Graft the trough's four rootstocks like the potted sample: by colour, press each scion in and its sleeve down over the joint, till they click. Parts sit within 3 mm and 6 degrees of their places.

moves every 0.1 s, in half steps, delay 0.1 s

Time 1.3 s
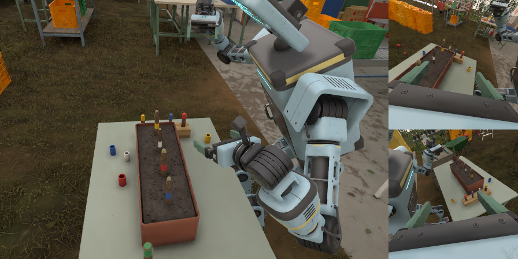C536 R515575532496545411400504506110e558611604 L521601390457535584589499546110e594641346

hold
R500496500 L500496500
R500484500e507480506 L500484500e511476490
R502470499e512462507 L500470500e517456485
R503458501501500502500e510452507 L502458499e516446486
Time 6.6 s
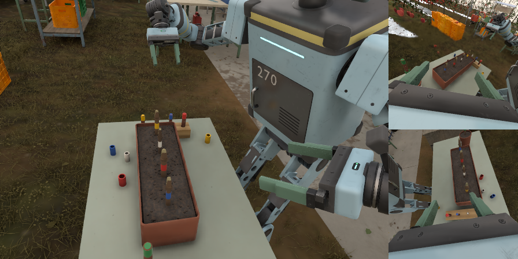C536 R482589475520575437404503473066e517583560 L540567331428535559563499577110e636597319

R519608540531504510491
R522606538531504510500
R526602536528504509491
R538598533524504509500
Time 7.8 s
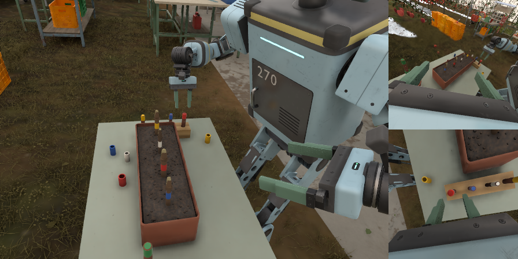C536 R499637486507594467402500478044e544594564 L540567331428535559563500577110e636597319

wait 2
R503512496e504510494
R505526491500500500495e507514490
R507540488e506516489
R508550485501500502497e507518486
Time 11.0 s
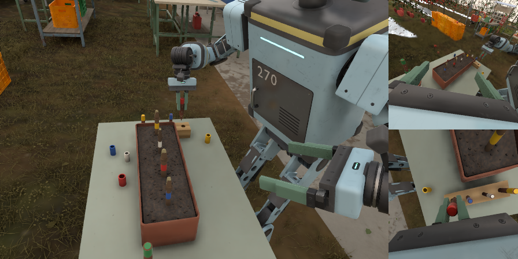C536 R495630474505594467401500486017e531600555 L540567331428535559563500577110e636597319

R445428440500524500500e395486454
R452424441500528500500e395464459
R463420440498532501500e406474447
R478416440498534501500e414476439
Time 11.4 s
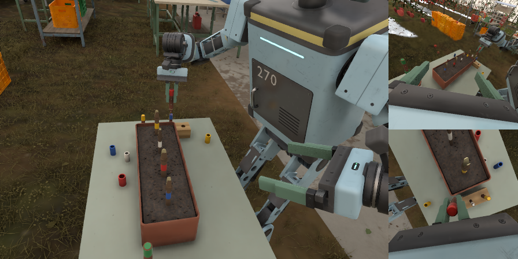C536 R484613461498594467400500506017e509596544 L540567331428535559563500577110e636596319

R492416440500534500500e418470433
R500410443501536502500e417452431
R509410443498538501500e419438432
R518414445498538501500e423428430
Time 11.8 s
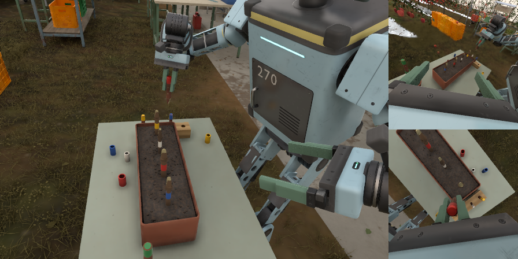C536 R485594448489594469406500533017e490586529 L540567331428535559563499577110e636596319

R524412447498538501500e429416425
R526414448500538500500e437406421
R528420447499538498500e449398420
R527434445497538499500e462404425
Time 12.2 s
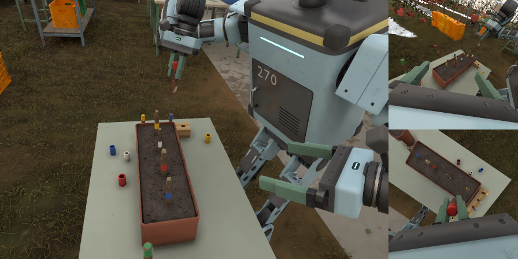C536 R491576436481594473419500558017e477566512 L540567331428535559563499577110e636596319

R525446444498538501500e476408425
R522464443500538500500e486416427
R520478440500536500500e493424433
R516502435499536498500e500438434
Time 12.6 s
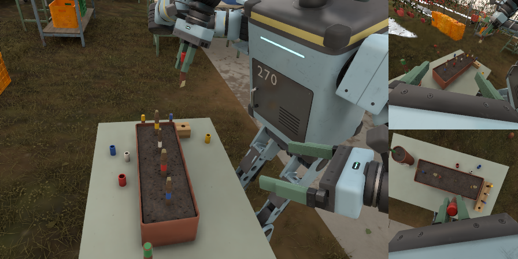C536 R496568424474594480438499579017e473547495 L540567331428535559563499577110e636597319

R512522430498538501500e505448436
R506548429498536501500e509458438
R502568428498532501500e512466441
R498582430499526498500e511494439
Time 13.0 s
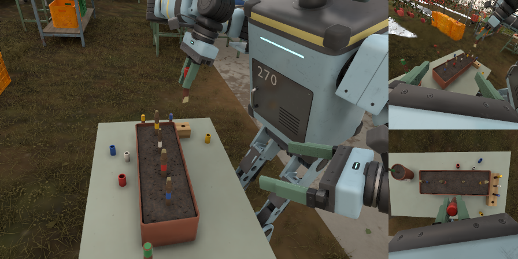C536 R498577408469594488462499592017e475537481 L540567331428535559563499577110e636597319

R496584431497524499500
R489584439498520501500
R482574447500514500500
R479552464
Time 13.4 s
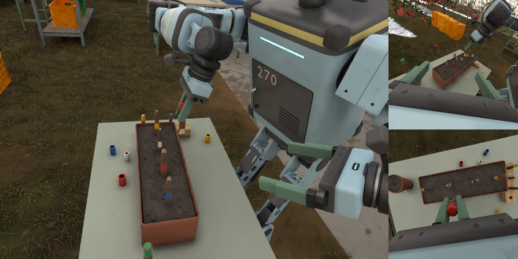C536 R495595395467594493477499597017e478544468 L540567331428535559563500577110e636596319

R476530482
R484514494
R494506501
hold
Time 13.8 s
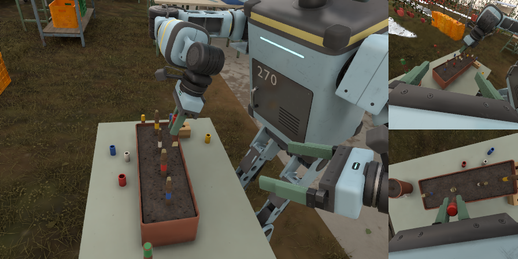C536 R492599392468594492477500597017e478546467 L540567331428535559563500577110e636596319

hold
R489502496
R480506494
R469512490
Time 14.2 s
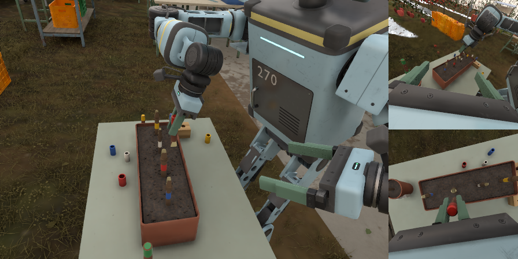C536 R489600392468594493477500597017e478547468 L540567331428535559563500577110e636597319

R464516488
R474524492
R489532496498500501500
R497530499
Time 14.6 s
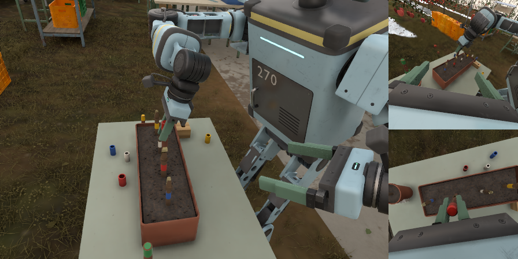C536 R484605390468594492477500597017e478550468 L540567331428535559563499577110e636597319

R501524502
R500516500
R501514497
R501516497
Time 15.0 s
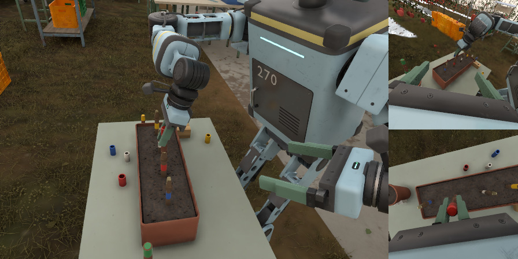C536 R484608390467594492477500597017e478552468 L540567332428535559563500577110e636596319

R501520497
R501526497
R501530497
hold
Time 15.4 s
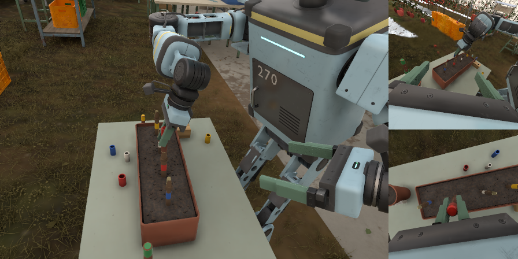C536 R484608390467594492477500597017e478552468 L540567332428535559563500577110e636597319

hold
hold
hold
R500514496
R500504496500500496521
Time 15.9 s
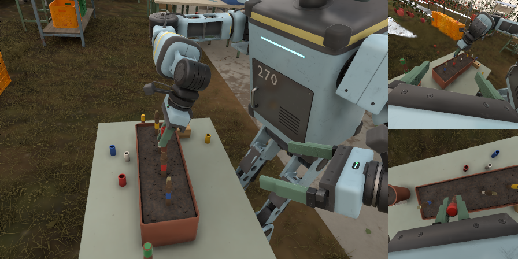C536 R484609390466594492477500597017e478552468 L540567332428535559563499577110e636597319

R500502496
R501502497499500498500
hold
hold
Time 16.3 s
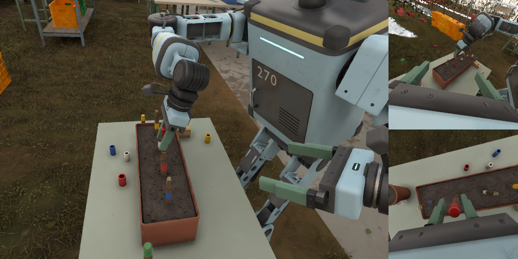C536 R484609390467594492477500597038e478552468 L540567331427535559563500577110e636597319

R500500500
hold
hold
hold
R504490500
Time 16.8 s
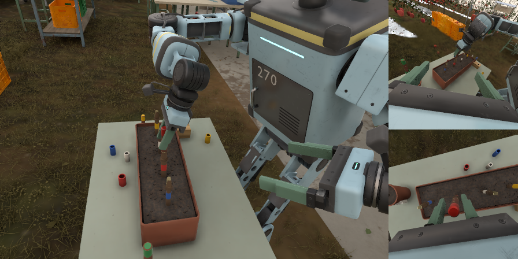C536 R484609390467594492477500597038e478552468 L540567331428535559563500577110e636596319

R508476503
R515452504e499468498
R517434508e500458500
R498426514501500497500e496458515
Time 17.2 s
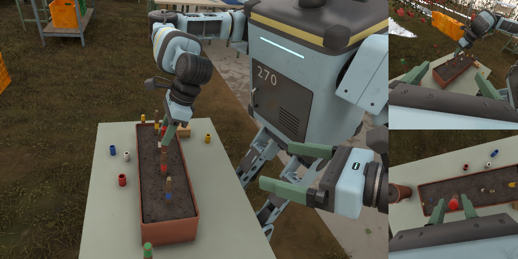C536 R486601391467594492477500597038e478546468 L540567331428535559563499577110e636597319

R469436523502500495504
R440474528503500492500
R420514527502502490500
R424552522503502488500
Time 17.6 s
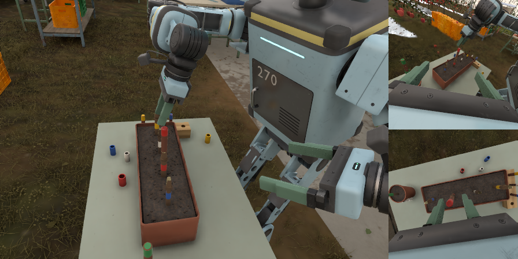C536 R478591396471596493477500597042e475544476 L540567331428535559563500577110e636597319

R436572519502500486504
R448584516502500486500
R453588513503502488500
R457592511503500488500
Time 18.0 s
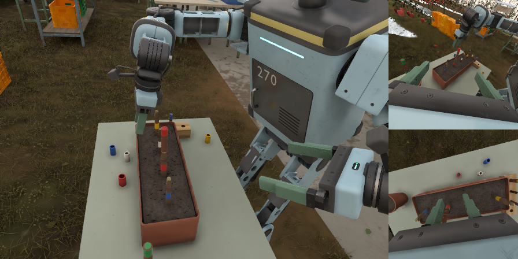C536 R464607399482598496478500598046e475554480 L540567331428535559563500577110e636597319

R461592512501500488504
R464594513501502488500
R465594510502500490500
R468596508502500490500
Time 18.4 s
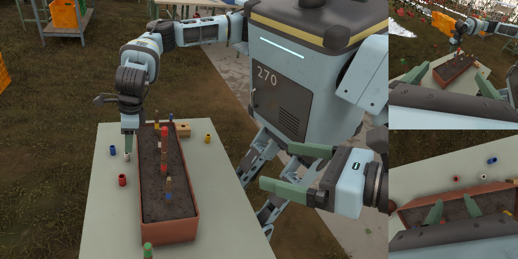C536 R455628402491600498478500598050e476564478 L540567331428535559563500577110e636597319

R472596506503500492500
R480586505500500496500
R488578503
R495556503500502500500
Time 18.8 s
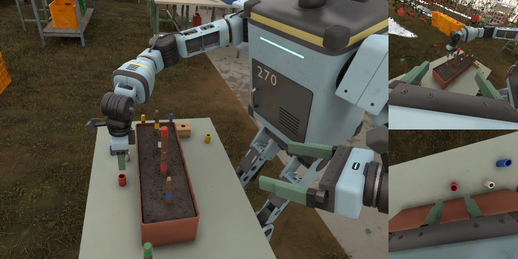C536 R450648403497600499478500598050e480574473 L540567331428535559563500577110e636597319

R498534501
R497514499
hold
R500500500
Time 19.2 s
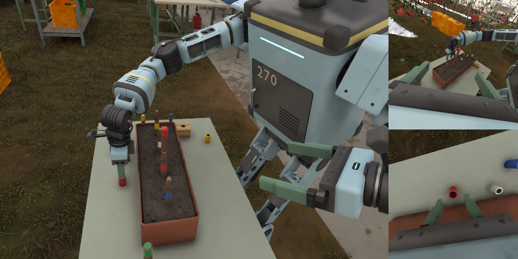C536 R449655403497600499479500598050e482576471 L540567331428535559563500577110e636597319

hold
hold
R497506499
R496516497500500500495
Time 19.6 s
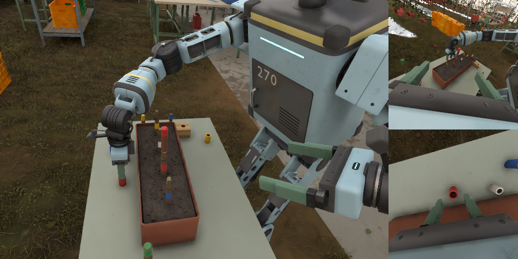C536 R449655403497600499479500598050e482577471 L540567331428535559563500577110e636597319

R496528495
R495536498
R496532500
R497520499
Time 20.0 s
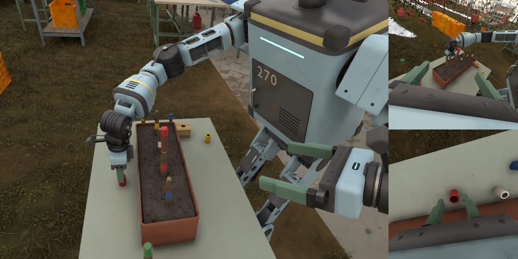C536 R448661403497600499479500598045e485580467 L540567331428535559563499577110e636597319

R500510500
R502504499500500500497
R500500500500500500497
R500500500500500500492
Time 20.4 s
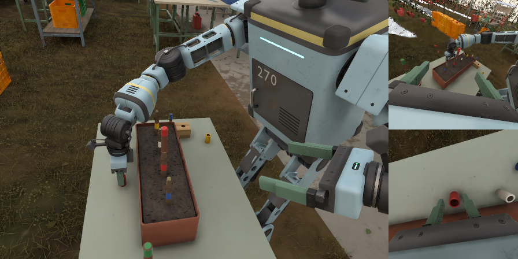C536 R448663403497600499479500598042e485581466 L540567331428535559563500577110e636597319

hold
R498500501500500500479
hold
R500500500
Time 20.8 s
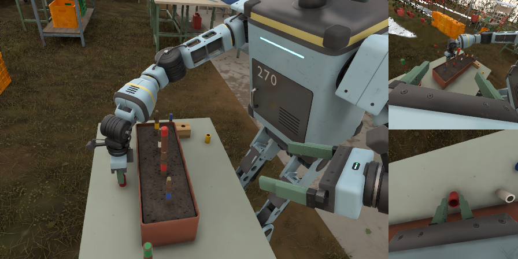C536 R448663403497600499479500598024e485581466 L540567331428535559563500577110e636597319

hold
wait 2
R500488500
R500470500
R502442499
